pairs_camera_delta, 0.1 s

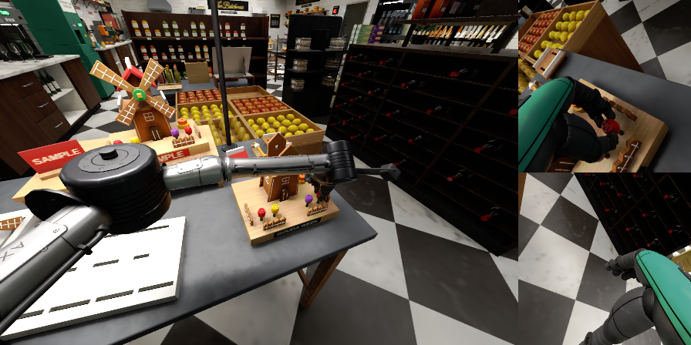R 468 28 217, -1 77 64, 56 -52 64, 96, tips 15 -12 123, 21 106 124, 4 106 125, -13 107 122, -28 104 102. L 181 63 510, 3 75 66, -18 65 -74, 14, tips 15 -32 124, 24 -62 126, 6 -60 125, -10 -43 56, -22 -42 51. Base. Head -4 30. Camera 447, 1 -77 -63

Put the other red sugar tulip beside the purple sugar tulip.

R: position x=+0 y=+0 z=+0 | L: position x=+0 y=+2 z=+1 grip=-14 thumb thumb_x=+2 thumb_y=-11 thumb_z=-3 index index_x=-1 index_y=+8 index_z=-2 middle middle_x=+0 middle_y=+3 middle_z=-1 ring ring_x=+0 ring_y=+0 ring_z=+0 little little_x=+0 little_y=+0 little_z=+0
